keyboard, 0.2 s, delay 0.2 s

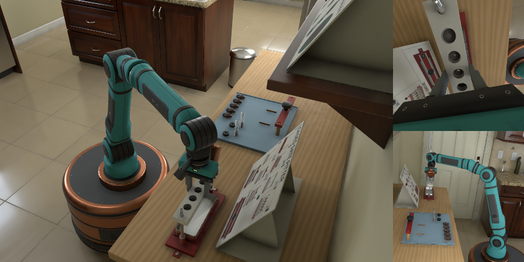R 12 804 749, 0 100 0, -91 0 41, 47. Base. Camera 948, 1 61 80, 100 -1 0

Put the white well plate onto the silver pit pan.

> a1 f22 x10
